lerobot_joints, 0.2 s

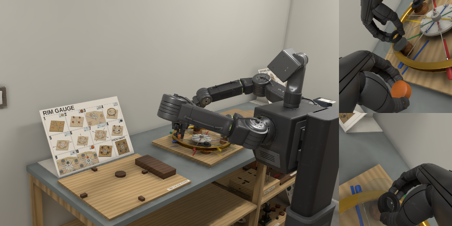R joints 105 12 -115 76 82 -45 49, 630 25 124, 0 0 -100, 91 41 0, 29, tips 13 17 105, 20 59 105, 5 58 105, -9 36 47, -18 35 43. L joints 111 47 -117 113 70 -46 48, 533 127 127, 0 1 -100, -89 46 0, 22, tips 13 -21 104, 20 -56 105, 5 -56 105, -8 -35 48, -18 -34 43. Torso joints 711. Base. Camera -680 1293 787, 71 -63 -31, -65 -76 7
{"right_j1.pos": 104.7, "right_j2.pos": 11.9, "right_j3.pos": -114.9, "right_j4.pos": 75.9, "right_j5.pos": 81.5, "right_j6.pos": -44.5, "right_j7.pos": 48.8, "right_grip.pos": 36, "right_thumb_x.pos": 13.1, "right_thumb_y.pos": 17.4, "right_thumb_z.pos": 104.6, "right_index_x.pos": 20.0, "right_index_y.pos": 59.5, "right_index_z.pos": 105.2, "right_middle_x.pos": 4.8, "right_middle_y.pos": 58.3, "right_middle_z.pos": 105.1, "right_ring_x.pos": -8.8, "right_ring_y.pos": 35.7, "right_ring_z.pos": 46.9, "right_little_x.pos": -18.4, "right_little_y.pos": 35.3, "right_little_z.pos": 42.8, "left_j1.pos": 110.8, "left_j2.pos": 47.2, "left_j3.pos": -117.0, "left_j4.pos": 113.2, "left_j5.pos": 70.3, "left_j6.pos": -45.8, "left_j7.pos": 48.5, "left_grip.pos": 28, "left_thumb_x.pos": 12.6, "left_thumb_y.pos": -21.1, "left_thumb_z.pos": 104.3, "left_index_x.pos": 20.1, "left_index_y.pos": -56.2, "left_index_z.pos": 105.2, "left_middle_x.pos": 5.1, "left_middle_y.pos": -56.0, "left_middle_z.pos": 105.1, "left_ring_x.pos": -8.3, "left_ring_y.pos": -34.8, "left_ring_z.pos": 47.6, "left_little_x.pos": -18.2, "left_little_y.pos": -34.3, "left_little_z.pos": 43.2, "t1.pos": 711.4, "forward.pos": 0.0, "left.pos": 0.0, "turn_left.pos": 0.0}

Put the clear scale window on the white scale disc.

{"right_j1.pos": 104.7, "right_j2.pos": 11.5, "right_j3.pos": -114.9, "right_j4.pos": 75.6, "right_j5.pos": 81.5, "right_j6.pos": -44.8, "right_j7.pos": 48.9, "right_grip.pos": 18, "right_thumb_x.pos": 14.1, "right_thumb_y.pos": 33.0, "right_thumb_z.pos": 101.4, "right_index_x.pos": 19.0, "right_index_y.pos": 51.6, "right_index_z.pos": 103.4, "right_middle_x.pos": 4.8, "right_middle_y.pos": 51.4, "right_middle_z.pos": 103.1, "right_ring_x.pos": -9.0, "right_ring_y.pos": 35.9, "right_ring_z.pos": 46.6, "right_little_x.pos": -18.1, "right_little_y.pos": 35.3, "right_little_z.pos": 42.8, "left_j1.pos": 110.8, "left_j2.pos": 47.6, "left_j3.pos": -117.0, "left_j4.pos": 113.3, "left_j5.pos": 70.3, "left_j6.pos": -45.7, "left_j7.pos": 48.3, "left_grip.pos": 10, "left_thumb_x.pos": 13.7, "left_thumb_y.pos": -35.4, "left_thumb_z.pos": 101.1, "left_index_x.pos": 19.0, "left_index_y.pos": -48.6, "left_index_z.pos": 103.4, "left_middle_x.pos": 4.9, "left_middle_y.pos": -49.6, "left_middle_z.pos": 102.5, "left_ring_x.pos": -8.4, "left_ring_y.pos": -34.9, "left_ring_z.pos": 47.3, "left_little_x.pos": -17.9, "left_little_y.pos": -34.3, "left_little_z.pos": 43.2, "t1.pos": 711.4, "forward.pos": -2.6, "left.pos": -20.7, "turn_left.pos": -3.4}
